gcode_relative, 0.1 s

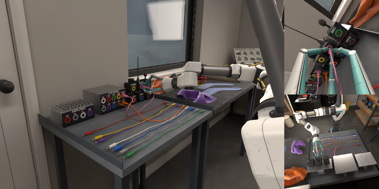R 826 -335 92, 97 6 -25, -25 -2 -97, 5, tips 0 -16 198, 4 2 199, -4 3 199. Base. Camera 87 523 357, 64 -72 -26, -75 -66 0

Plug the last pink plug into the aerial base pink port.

G91 G1 X0.0 Y0.0 Z0.0 A0.0 B0.0 C0.0 S8.9
